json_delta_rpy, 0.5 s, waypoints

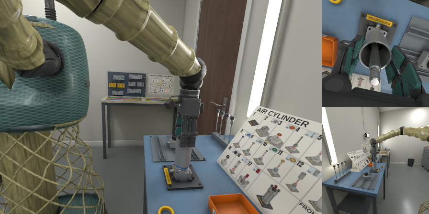R 638 -403 159, 0 0 -100, 2 100 0, 53. Base. Camera 471 -862 376, 16 96 -22, 99 -15 6

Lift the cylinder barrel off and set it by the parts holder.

{"arm": {"position": {"x": -1.6, "y": 7.5, "z": 163.8}, "rotation": {"roll": -0.1, "pitch": 0.0, "yaw": 0.0}, "grip": 0.39}}
